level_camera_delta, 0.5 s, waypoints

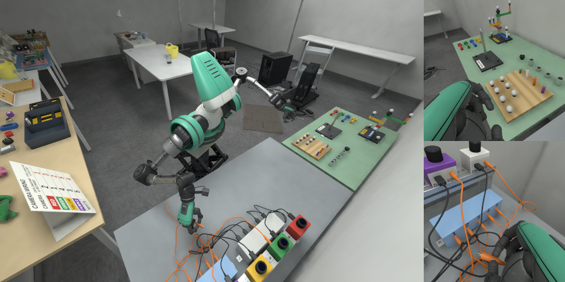R -39 793 318, 45 89 -4, -43 18 -88, 0, tips 18 35 106, 19 55 108, 6 45 63, -10 43 56, -22 42 51. L 588 758 1042, 23 88 -42, -88 1 -47, 14, tips 17 -27 107, 17 -68 108, 6 -43 74, -10 -40 66, -21 -39 59. Base. Camera 1748, 2 68 74, 100 -2 0

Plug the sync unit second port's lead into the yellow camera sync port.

R580474463507554498500t501510495i502490494r500499500l500500500 L500500500500500500499t500500500i500500500m500500500r500500500l500500500 B500500500
